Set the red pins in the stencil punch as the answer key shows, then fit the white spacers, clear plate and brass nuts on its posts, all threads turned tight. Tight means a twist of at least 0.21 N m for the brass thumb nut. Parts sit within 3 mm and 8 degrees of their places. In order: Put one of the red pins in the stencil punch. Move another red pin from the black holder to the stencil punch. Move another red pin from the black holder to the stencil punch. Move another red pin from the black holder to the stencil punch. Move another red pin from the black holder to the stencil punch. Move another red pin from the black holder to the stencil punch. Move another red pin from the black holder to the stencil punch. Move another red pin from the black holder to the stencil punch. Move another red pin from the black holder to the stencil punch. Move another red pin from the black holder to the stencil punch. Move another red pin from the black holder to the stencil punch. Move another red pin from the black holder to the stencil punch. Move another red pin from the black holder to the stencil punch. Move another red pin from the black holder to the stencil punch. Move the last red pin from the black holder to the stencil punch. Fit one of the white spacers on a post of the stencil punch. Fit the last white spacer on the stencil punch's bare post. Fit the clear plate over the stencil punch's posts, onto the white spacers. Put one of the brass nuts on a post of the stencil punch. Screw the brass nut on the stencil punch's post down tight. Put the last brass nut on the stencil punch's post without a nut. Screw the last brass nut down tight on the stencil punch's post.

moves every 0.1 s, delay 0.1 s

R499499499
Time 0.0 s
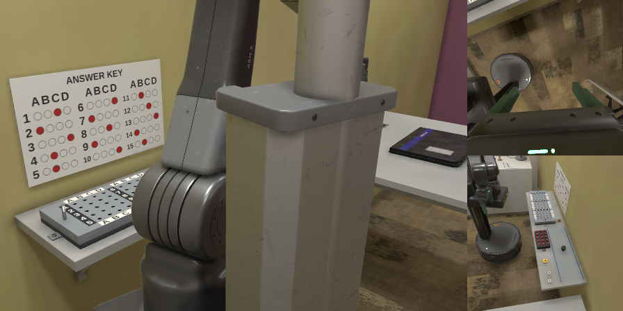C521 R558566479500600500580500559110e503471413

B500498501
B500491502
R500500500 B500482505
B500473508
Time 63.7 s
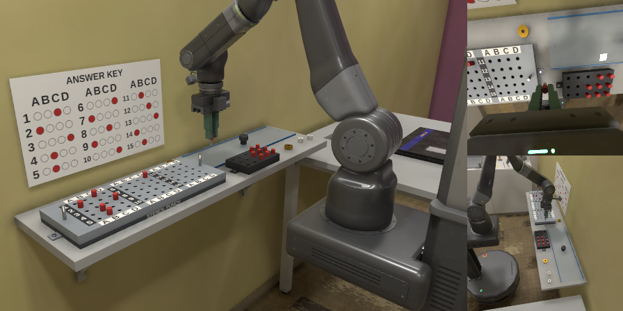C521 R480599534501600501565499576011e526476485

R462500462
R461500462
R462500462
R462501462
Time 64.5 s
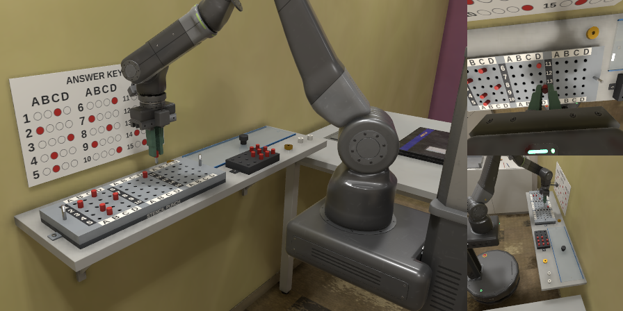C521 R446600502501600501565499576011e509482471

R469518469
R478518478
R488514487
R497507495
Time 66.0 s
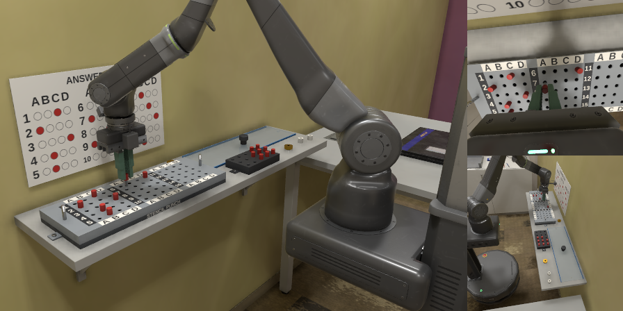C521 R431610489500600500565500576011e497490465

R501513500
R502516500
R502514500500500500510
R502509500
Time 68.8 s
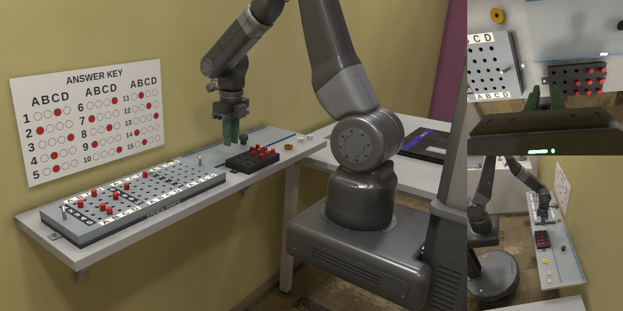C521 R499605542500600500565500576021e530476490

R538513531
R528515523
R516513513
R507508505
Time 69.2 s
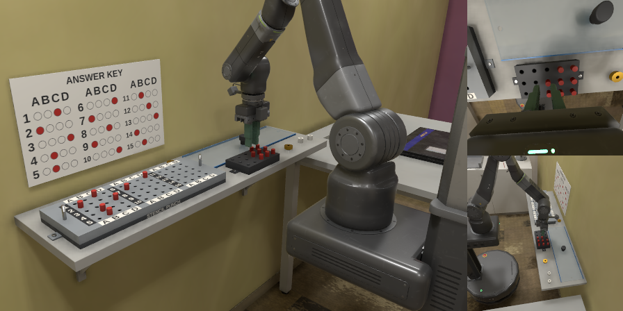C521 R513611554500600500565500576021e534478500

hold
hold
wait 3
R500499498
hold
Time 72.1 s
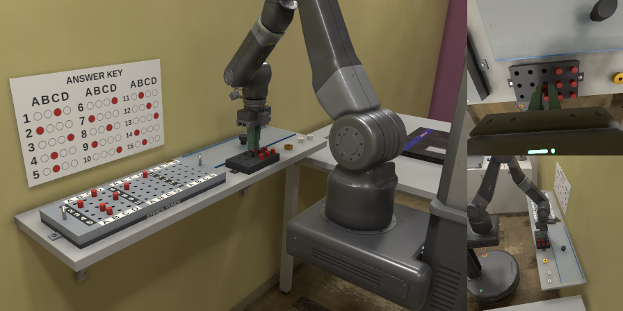C521 R513612554500600500565500576011e533480503

R481477481
R470487471
R464494465
R461498464
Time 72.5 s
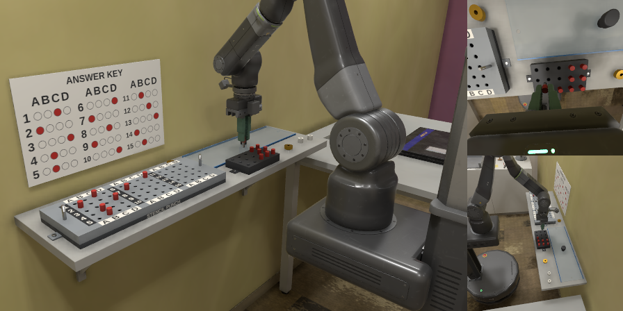C521 R504604546500600500565500576011e534476493

R461500464
R461500463
R461499463
R461499464
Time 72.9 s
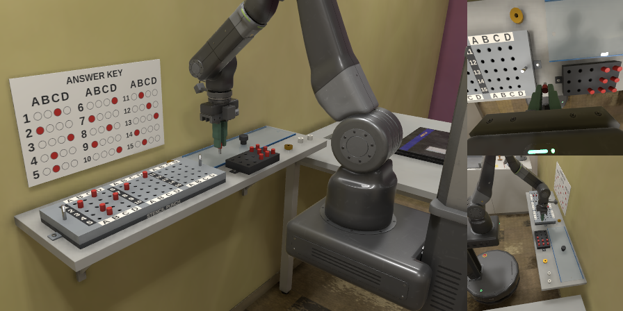C521 R486604531500600500565499576011e527475485

R461500464
R461500464
R462500463
R461500464
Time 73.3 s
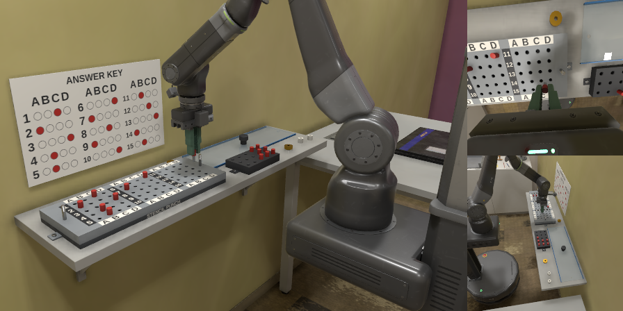C521 R469604516500600500565499576011e520477478

R462501464
R463505465
R464508466
R471511473
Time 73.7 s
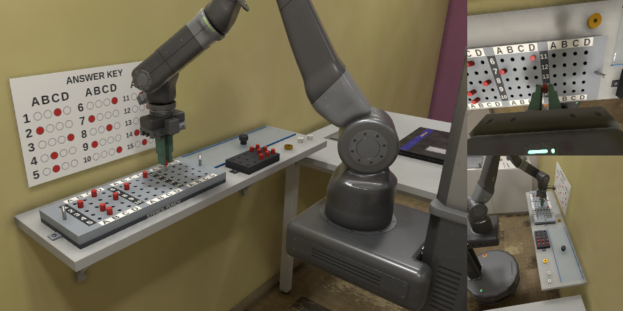C521 R452605501500600500565499576011e511481471

R482511482
R492508492
R498503497
hold
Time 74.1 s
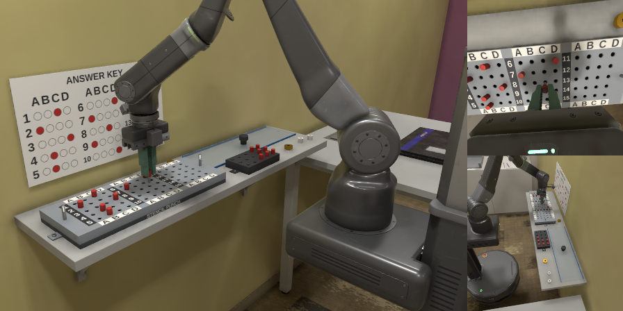C521 R445610494500600500565500576011e504485468

hold
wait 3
R502499501
hold
R502499501
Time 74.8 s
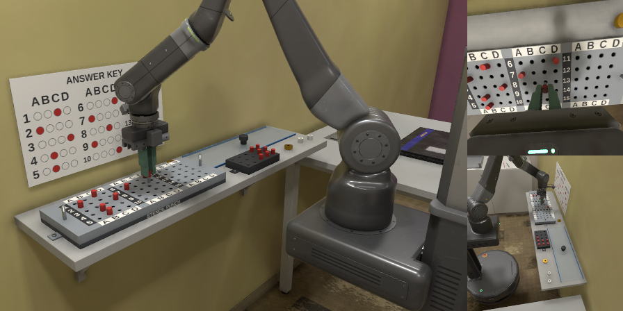C521 R445610494500600500565500576011e504485468

hold
hold
R502506500
R502513500
R501516500
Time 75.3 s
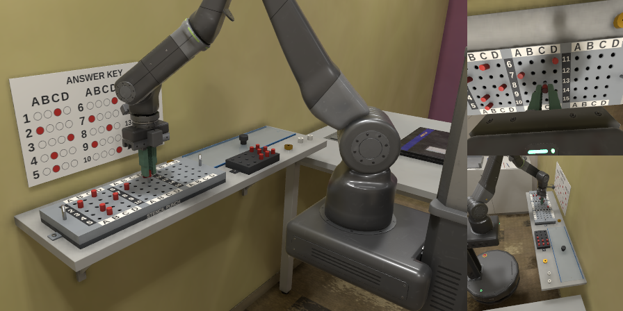C521 R445611495500600500565500576011e504485468

R501515500500500500510
R501509500
hold
R501500500
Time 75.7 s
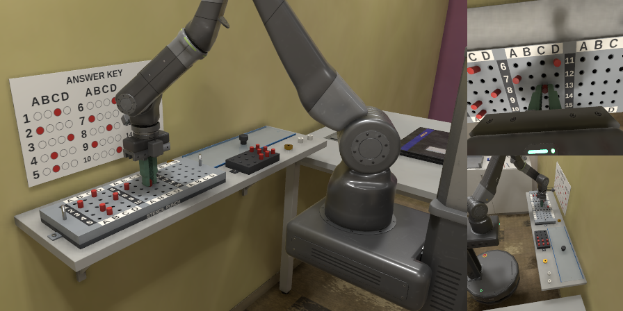C521 R445617495500600500565500576011e500488469

R501498500
R502491500
R503482501
R511475507
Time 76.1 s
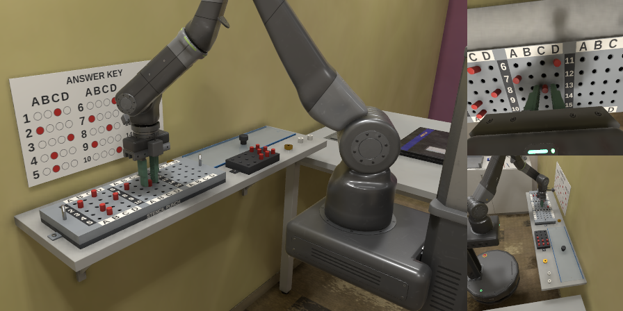C521 R445615495500600500565500576021e501488468

R520473515
R533479524
R542488531
R546495535
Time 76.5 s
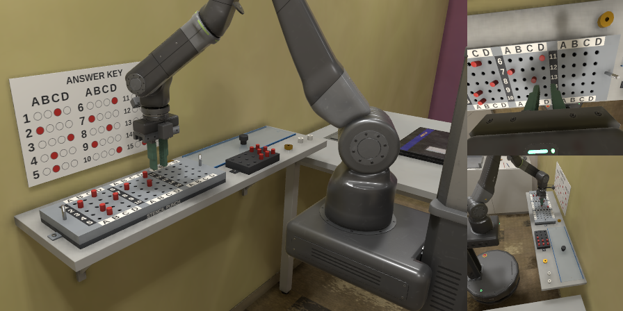C521 R453606500500600500565500576021e511481470

R546498535
R546499534
R546499534
R546499534
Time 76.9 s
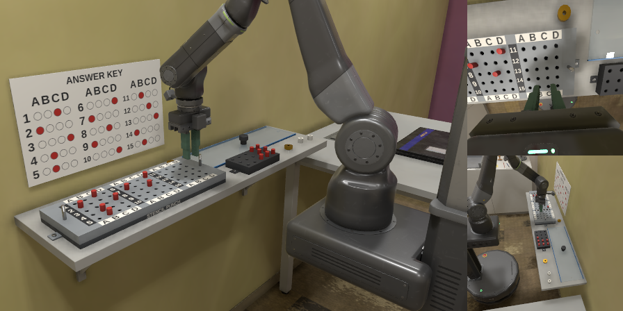C521 R472605515500600500565501576021e521476477

R546499534
R545500534
R545501534
R545502534
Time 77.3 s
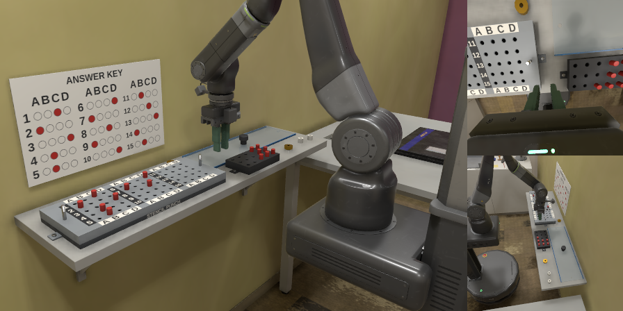C521 R492604529500600500565501576021e529474484

R545504534
R543509533
R540513530
R529515522
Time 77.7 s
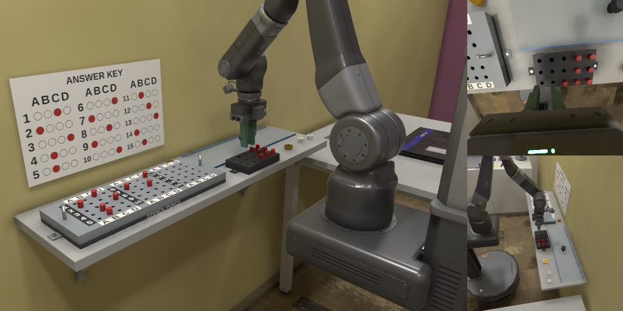C521 R511607543499600500565501576021e536475492

R517513513
R507508505
hold
hold
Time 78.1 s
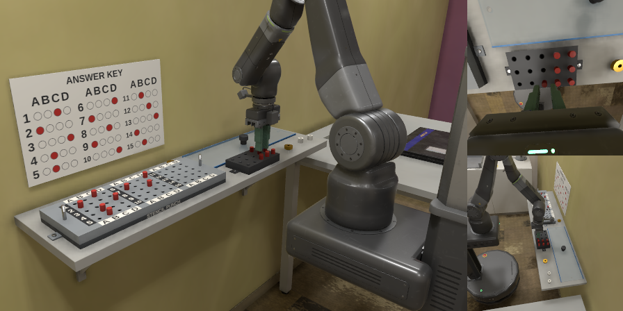C521 R520612550500600500565500576021e537477500

hold
hold
hold
R499500498
hold
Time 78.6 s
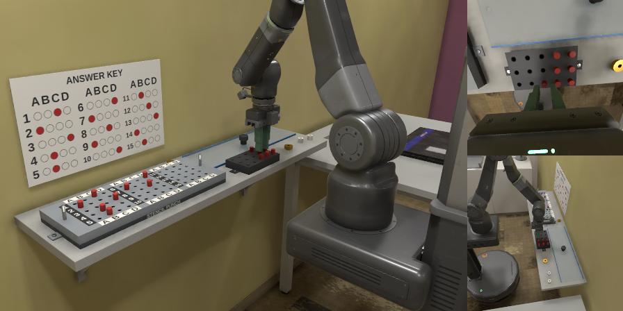C521 R520612550500600500565500576021e537477500

hold
hold
R500507499
R500514498
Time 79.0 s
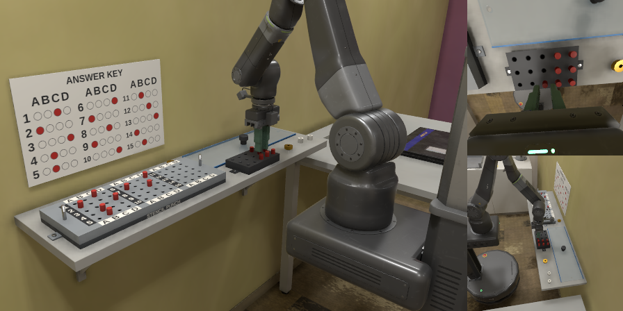C521 R519612549500600500565500576021e536477500

R501515499
R501511499
hold
R500501499
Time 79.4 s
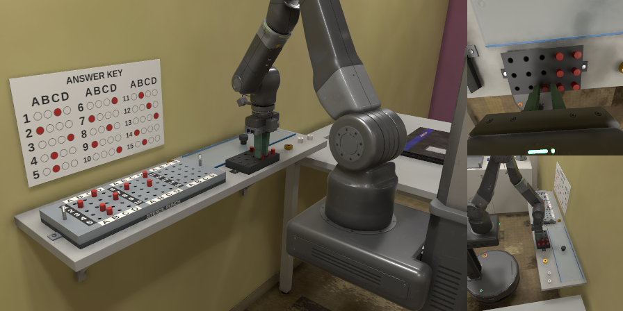C521 R519618549500600500565500576021e534480503

hold
R500500499500500500485
hold
hold
R501499499
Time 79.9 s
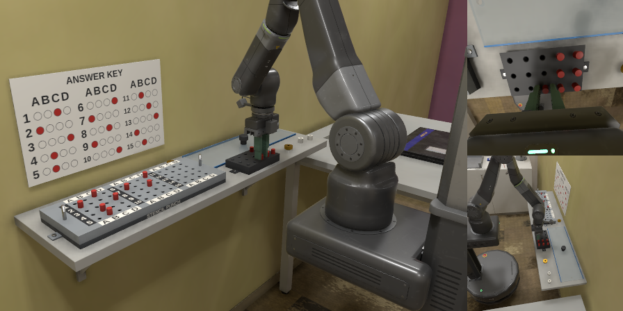C521 R519619549500600500565500576012e533480504

hold
hold
R500495499
R500488499
R500478499
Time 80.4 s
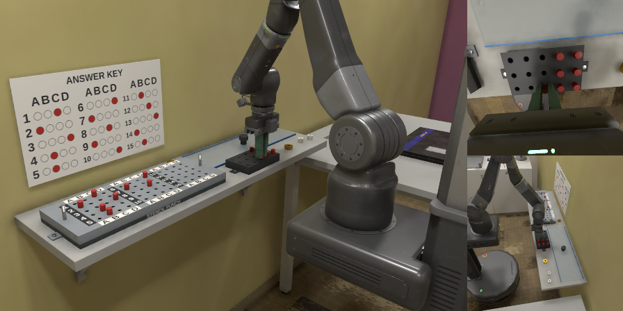C521 R519617549500600500565500576011e534480503

R499469498
R492469491
R480478480
R469488471
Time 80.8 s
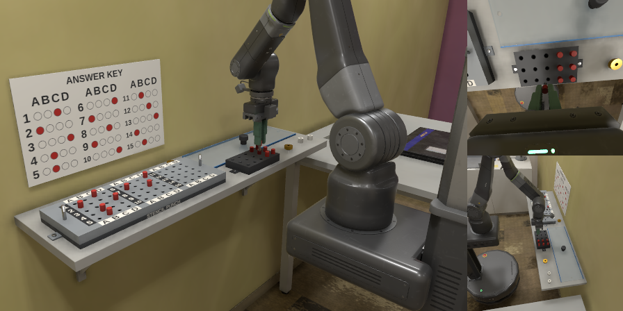C521 R517606547500600500565500576011e538475495

R463494465
R461498463
R461500462
R461500463
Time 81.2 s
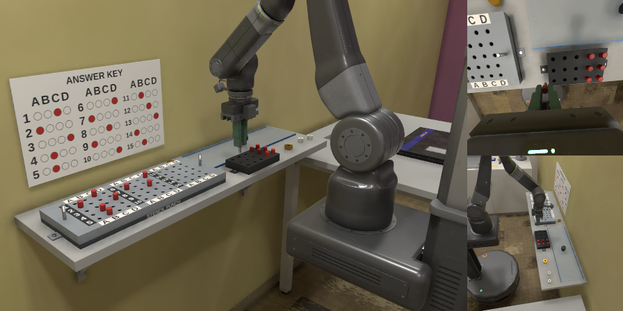C521 R501604533501600500565499576011e534473486

R460500463
R460500463
R461500463
R461499463
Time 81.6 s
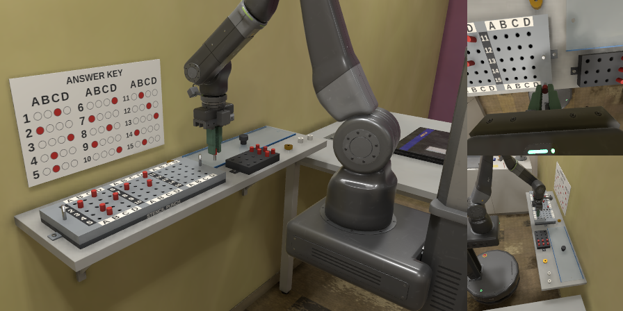C521 R483604517501600500565499576011e528474478

R461499463
R460500463
R461500463
R461500463
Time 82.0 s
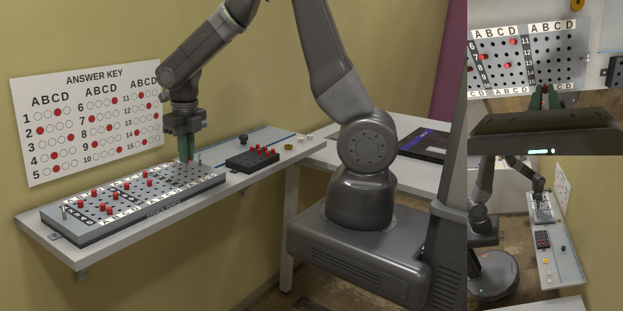C521 R466604502501600500565499576011e520476471

R461502463
R462505465
R464509466
R472511472
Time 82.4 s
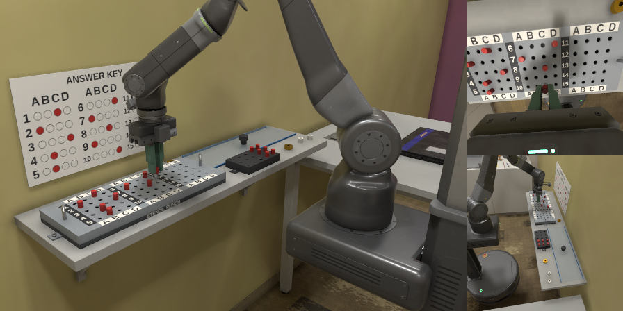C521 R449605487501600500565499576011e511480464

R482511482
R491508492
R498504497
hold
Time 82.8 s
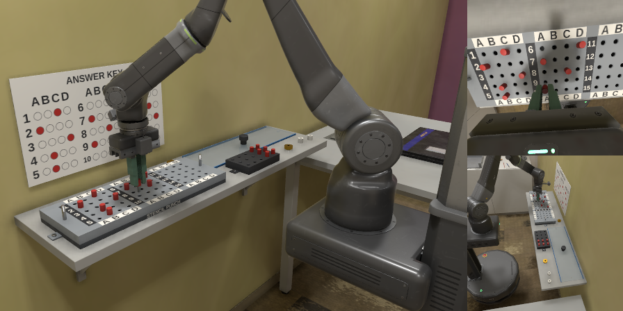C521 R441610480500600500565500576011e503485461

hold
R501499501
R501502501
R502509501
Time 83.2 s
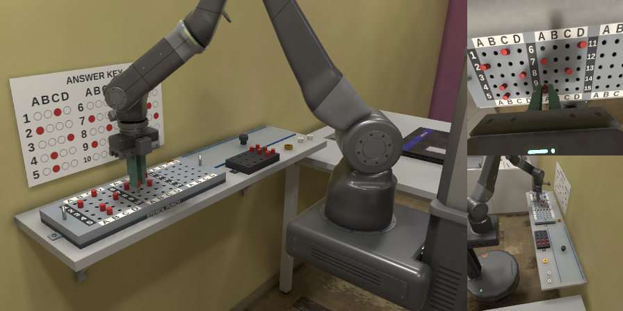C521 R441610480500600500565500576011e503485460

R502514500
R501516500
R501512499500500501510
R501506499
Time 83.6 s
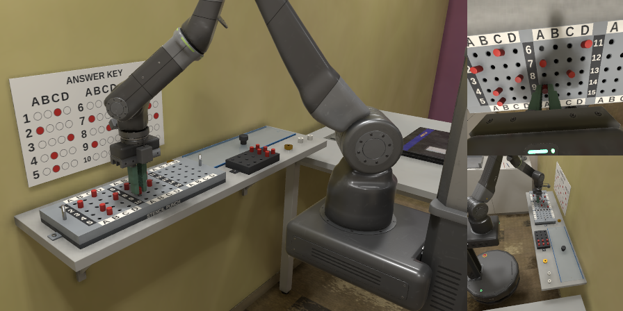C521 R441616480500600500565500576011e500488461

hold
R501500500500500500500
R501494501
R501486501
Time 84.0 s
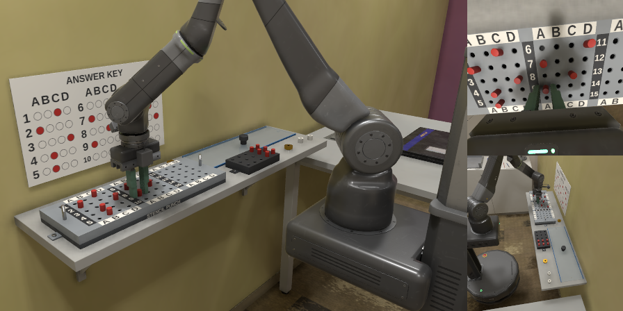C521 R441617480500600500565500576021e499489461

R506477505
R514468513
R523467523
R531474532
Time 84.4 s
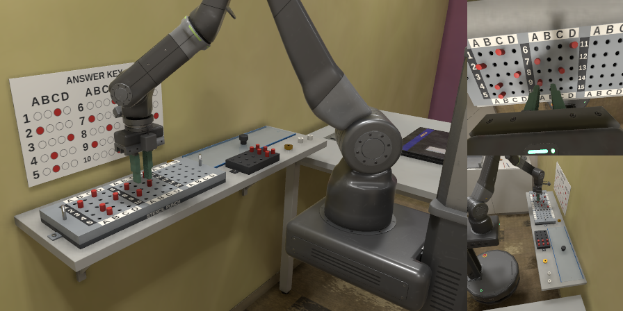C521 R444606484500600500565500576021e505484462

R536484537
R537490540
R538494540
R538497540
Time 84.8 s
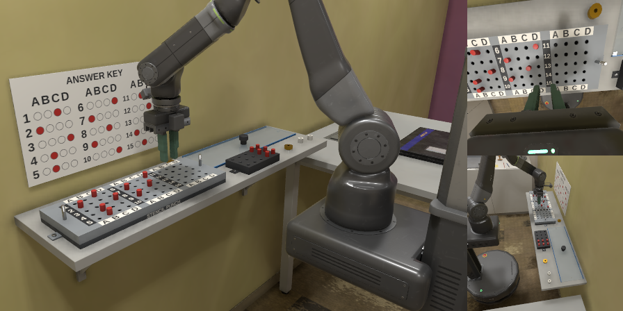C521 R460600499499600500565501576021e517477468

R538499540
R538499540
R538499540
R538499540
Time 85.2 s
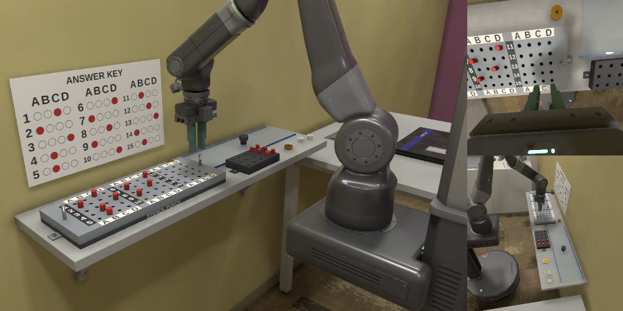C521 R476600516500600500565501576021e525474475

R538500540
R538501540
R538502540
R538504540
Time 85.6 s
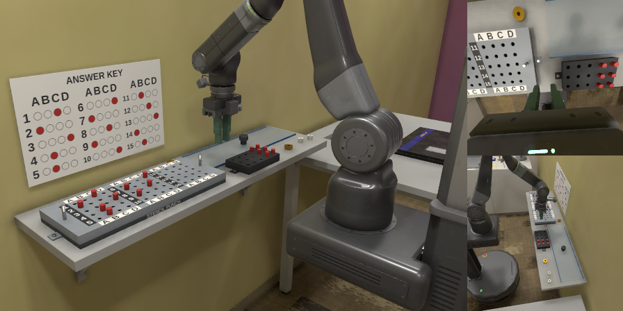C521 R492600533499600500565501576021e531473483

R537506539
R536509539
R535514537
R533520535
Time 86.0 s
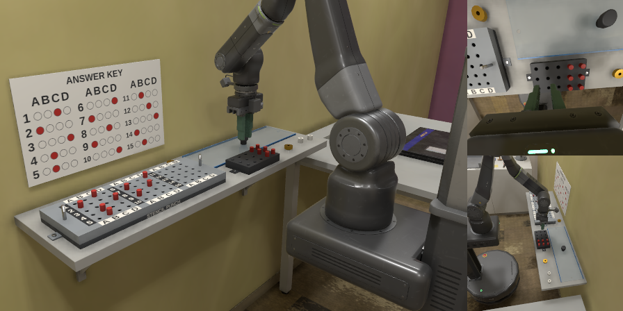C521 R508603550499600500565501576021e535475493

R526521527
R517518517
R509511508
hold
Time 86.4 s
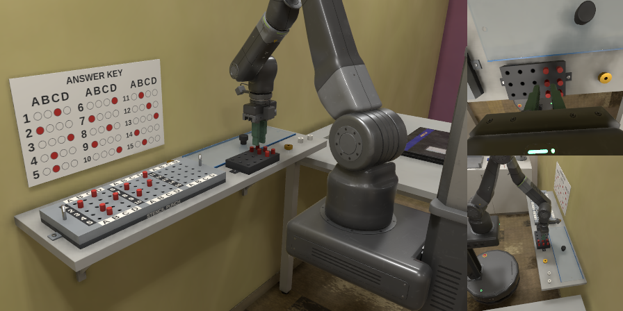C521 R518612560500600500565501576021e536480504

hold
R500499498
hold
R500504499
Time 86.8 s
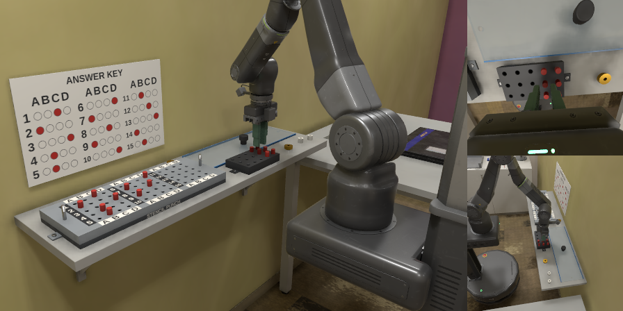C521 R518612560500600500565500576021e536480506

R500511499
R500515499
R501513499
R501508499
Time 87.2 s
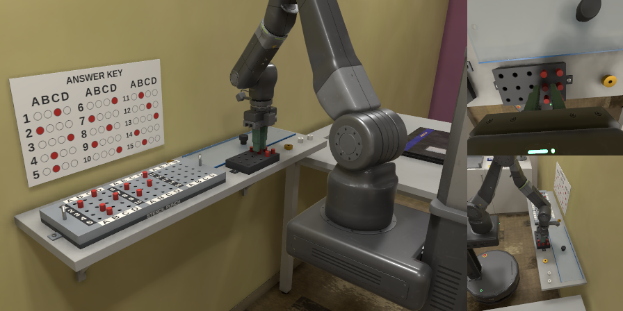C521 R518617560500600500565500576021e534482508

hold
hold
R500499499500500500485
hold
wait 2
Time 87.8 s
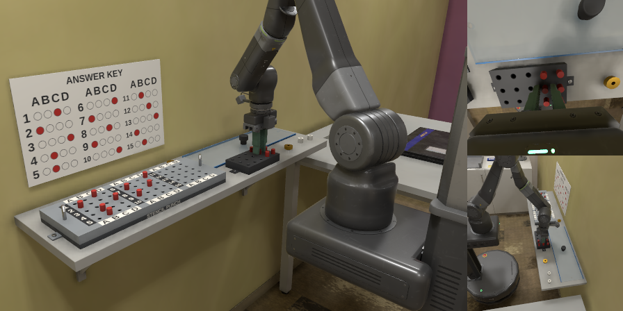C521 R518618560500600500565500576021e533484509

hold
hold
R501498499
R501492499
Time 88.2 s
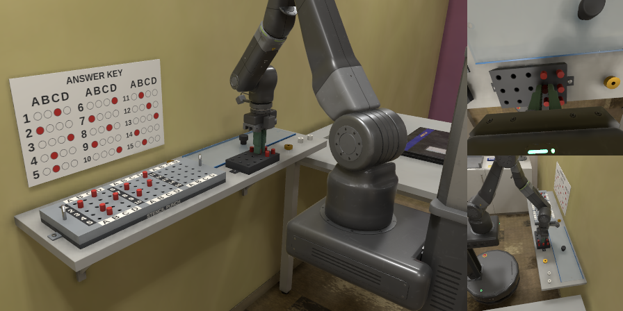C521 R518618560500600500565500576011e533484509

R500484499
R499473498
R497467494
R489472484
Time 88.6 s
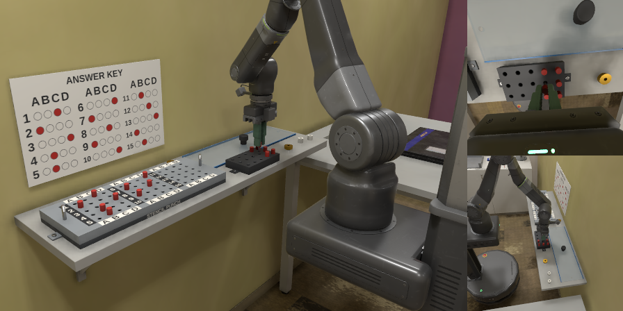C521 R518610560500600500565500576011e536480505

R479483472
R470492463
R467496459
R466498458
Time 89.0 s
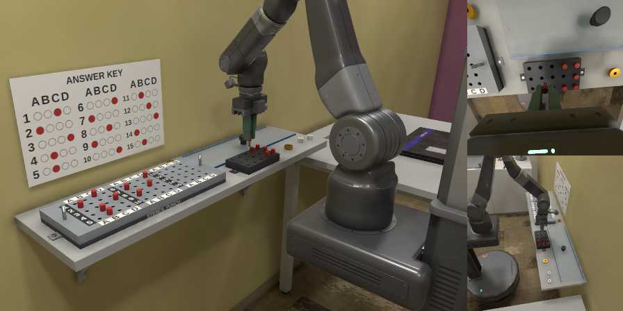C521 R508604548500600500565500576011e536475495

R466499458
R467500458
R467500459
R467500458
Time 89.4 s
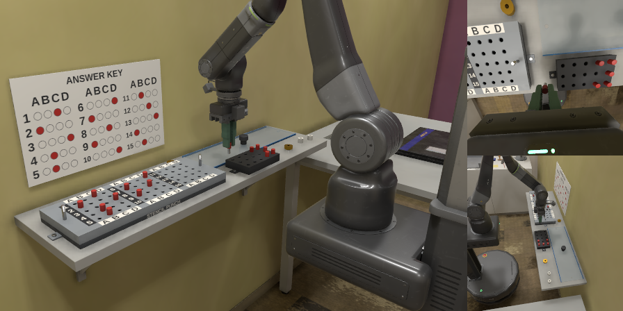C521 R493604531500600500565499576011e531474485

R466499458
R466499458
R467500459
R467501459
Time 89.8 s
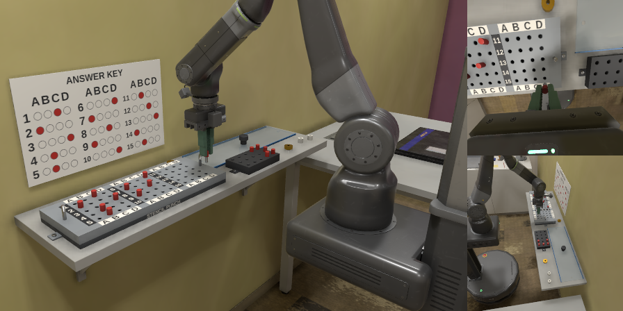C521 R478604513500600500565499576011e525474477

R467503459
R468507460
R471510464
R479512474
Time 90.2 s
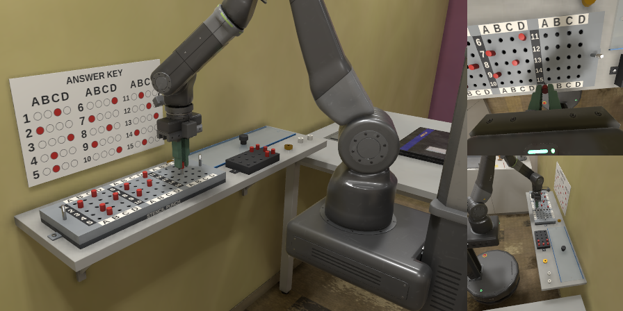C521 R464606496500600500565499576011e518476469

R488511485
R496506494
hold
hold
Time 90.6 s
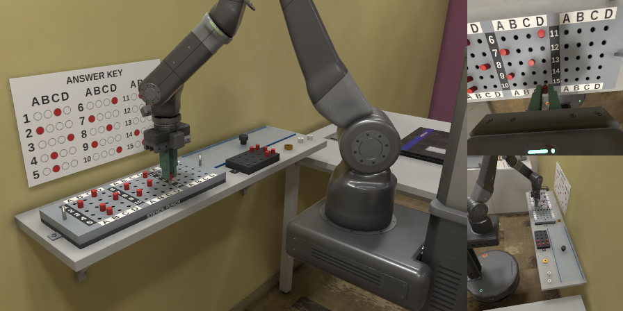C521 R458610491500600500565500576011e512480466

hold
hold
R502500501
hold
R502499501
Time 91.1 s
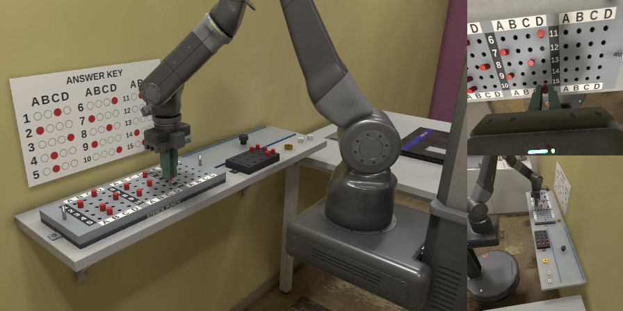C521 R459610491500600500565500576011e512480466

hold
hold
hold
R501506500
R501513500
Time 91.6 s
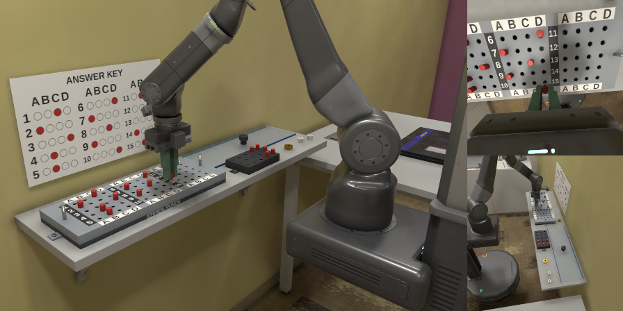C521 R459610491500600500565500576011e512479466

R501517500
R501515500500500500510
R501509500
hold
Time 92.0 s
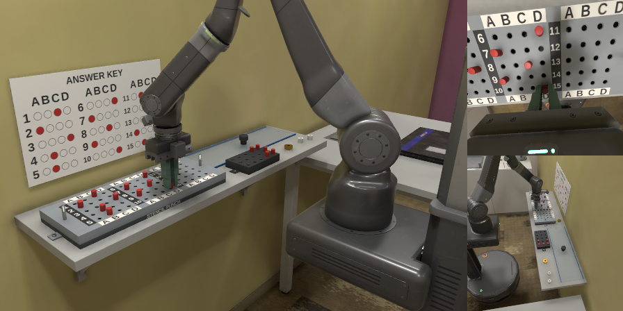C521 R459617491500600500565500576011e508482467

hold
R501498500
R501491500
R502482502
